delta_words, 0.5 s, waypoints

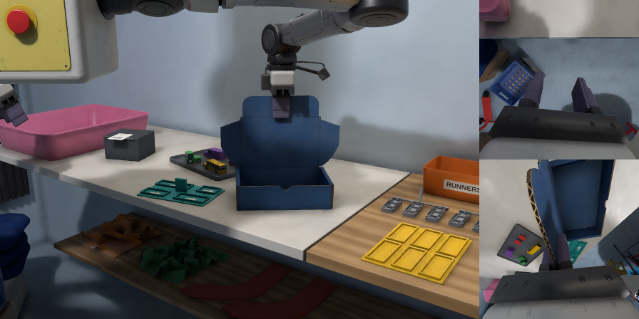R 98 230 1170, 0 100 0, 2 0 -100, 3. L -575 248 1231, 31 91 28, 67 0 -75, 50. Base. Camera 431, 0 28 96, 100 1 0

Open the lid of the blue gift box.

R right 35 near 10 cw 32 close 2 L right 0 B500500500
